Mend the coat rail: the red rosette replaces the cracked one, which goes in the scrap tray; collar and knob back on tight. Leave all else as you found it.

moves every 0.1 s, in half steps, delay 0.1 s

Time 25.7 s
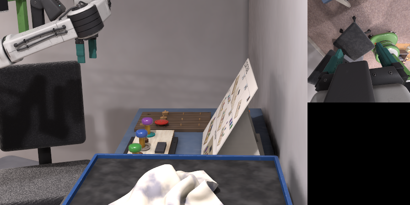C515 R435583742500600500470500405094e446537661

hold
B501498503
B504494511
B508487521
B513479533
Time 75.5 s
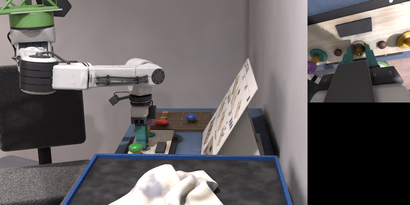C515 R489631628500600500487500401036e425562577

R500498500500500500464
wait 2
R500500498
hold
R500500500
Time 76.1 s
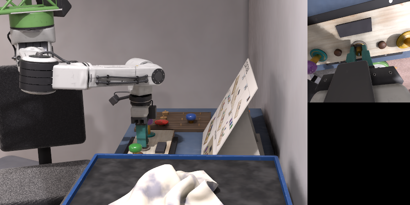C515 R489631628500600500487500401018e425562577

hold
hold
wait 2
R500482500
R500462500
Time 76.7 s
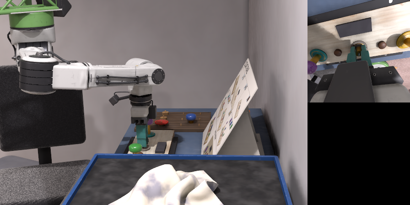C515 R489631628500600500487500401017e425562577

R500444500
R500438502
R504436507
R509442518
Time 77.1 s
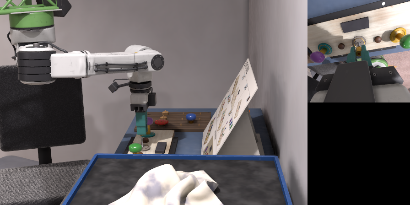C515 R489619629500600500487500401017e425556577

R519458541
R530476560
R541490580
R547496593
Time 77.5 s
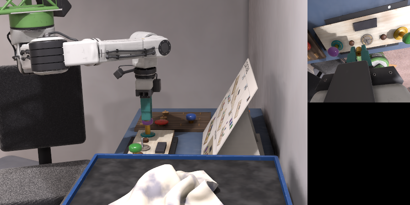C515 R494612638500600500487500401017e432550580

R551498601
R551498603
R551500603
R551500601
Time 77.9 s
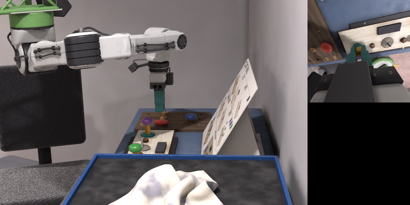C515 R505611659500600500487500401017e454549591

R551500601
R551498601
R551498601
R551498601
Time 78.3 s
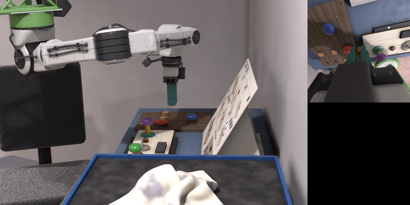C515 R516611680500600500487500401017e472549607

R551500601
R551500601
R550502599
R547506593
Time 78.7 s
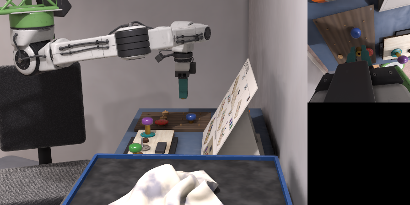C515 R526612701500600500487500401017e485550626

R538524575
R526546553
R516570529
R507582511
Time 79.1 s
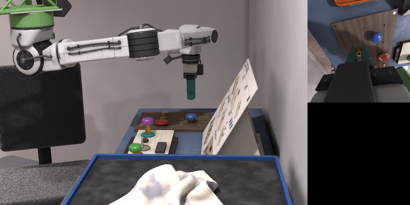C515 R533618715500600500487500401017e492554643

R502574501
R500554498
R500534500
R500524498
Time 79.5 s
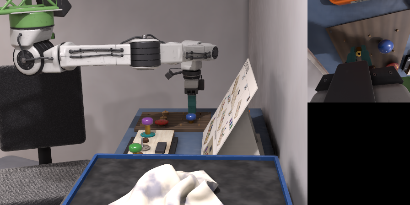C515 R534632716500600500487500401017e493562645

R500512500
hold
hold
R498500499500500500519
hold
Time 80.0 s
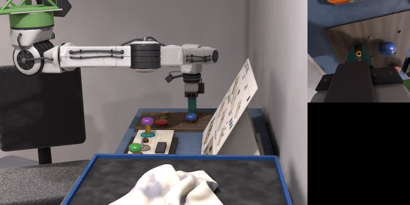C515 R534635716500600500487500401017e493564645

R500500500
hold
R500500500
hold
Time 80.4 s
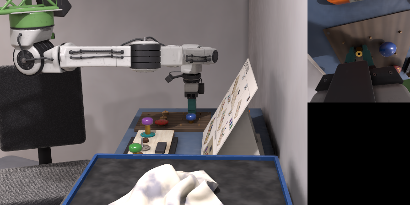C515 R534635716500600500487500401027e493564645

hold
hold
R500490500
R500474500
R500452500
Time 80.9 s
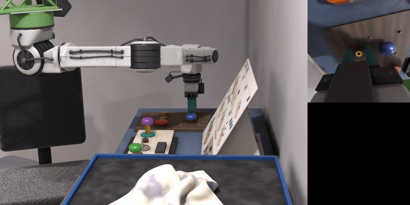C515 R534634716500600500487500401036e493564645

R500430500
R497420495
R492426485
R483446465
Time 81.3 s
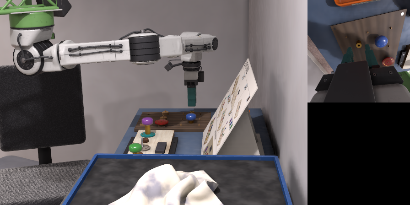C515 R534621715501600500487500401036e492556644

R471470443
R462488423500500502526
R455496412
R451498405
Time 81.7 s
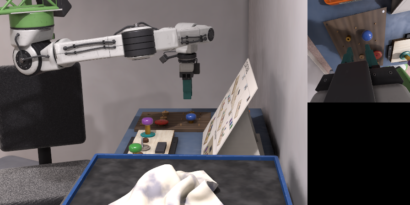C515 R528614705500600500487500401036e488552633

R450500403
R450500401
R450500403
R450500403
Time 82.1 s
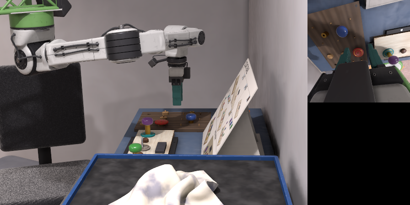C515 R518614685500600500487500401055e477550613

R450500403
R450500401
R452500403
R452500403
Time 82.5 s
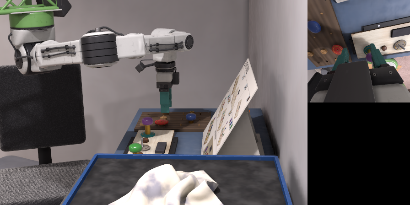C515 R507614665500600500487501401062e461550596

R450500403
R450500403
R451500405
R455508412
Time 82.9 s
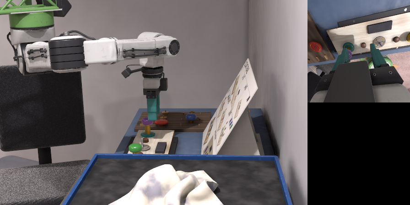C515 R497614645500600501487501401062e441550583

R463522427
R475532451
R487532474
R496524491
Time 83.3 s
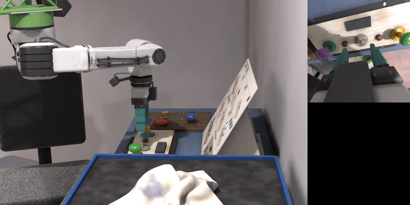C515 R489618630500600501487501401062e425553577

R500514498
hold
hold
hold
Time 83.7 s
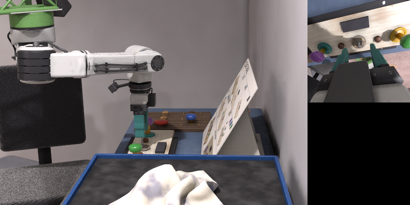C515 R489621628500600500487500401062e425555577

R500516500
R500534500
R500546500
R500546500
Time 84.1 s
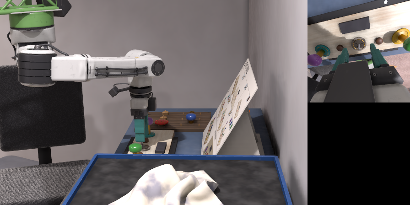C515 R489626628500600500487500401062e425557577

R500540500
R500528500
R500516500
hold
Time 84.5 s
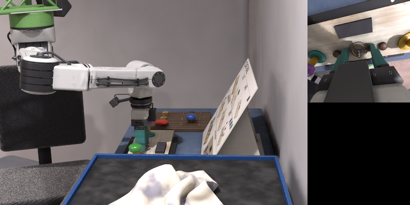C515 R489633628500600500487500401062e426562577

hold
R498498500500500500460
R498498500500500500460
R500500500500500500460
hold
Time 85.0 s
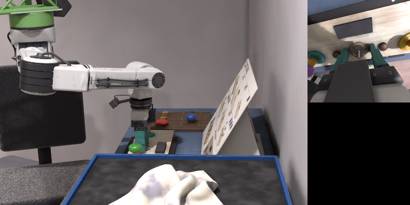C515 R489634628500600500487500401062e426562577

hold
R500498500500500500460
R500498500500500500490
R500498500500500498490
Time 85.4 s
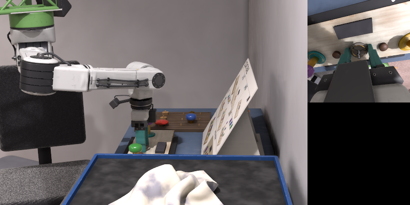C515 R489634628500600500487500401049e426562577

R500500500500500498490
R500500500500500500500
hold
hold
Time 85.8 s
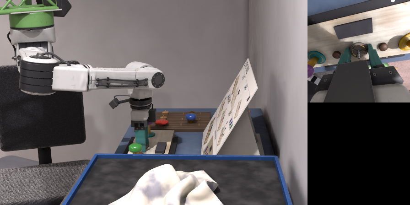C515 R489634628500600500487500401049e426562577

hold
hold
R498482500
R500462500
R500448500
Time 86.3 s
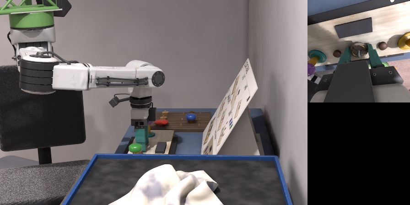C515 R489631628500600500487500401049e425562577

R500442500
R500440500
R503442505
R513450519
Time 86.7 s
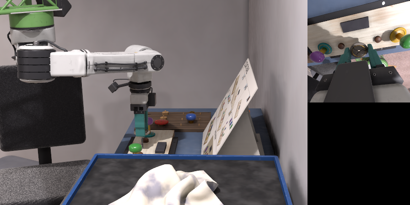C515 R489620628500600500487500401049e425555577

R525460535
R540476558
R550490574
R559498586
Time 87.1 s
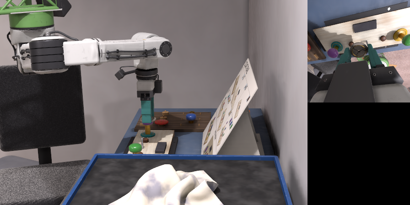C515 R495612637500600500487500401049e433550580

R562498589
R565498593
R565500593
R565500591
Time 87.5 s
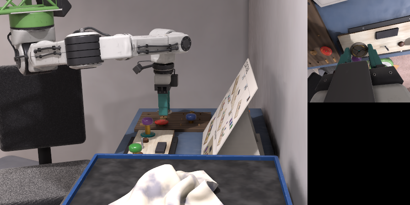C515 R509612656499600500487500401049e454549591

R566500588
R571502585
R575506584
R580506579501500496500
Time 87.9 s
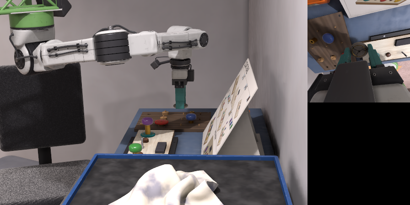C515 R523613674499600500487500401049e472550606

R585508573500500492500
R590512568499500490500
R593514565499500488500
R597514558498500486500
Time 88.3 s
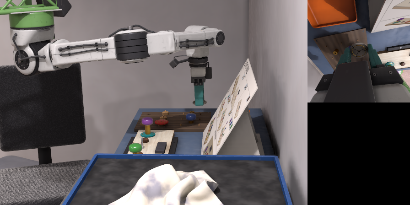C515 R541615689504600500487500401049e484552624

R600514551498498486500
R593516542499498488500
R582516537499500488500
R564512525
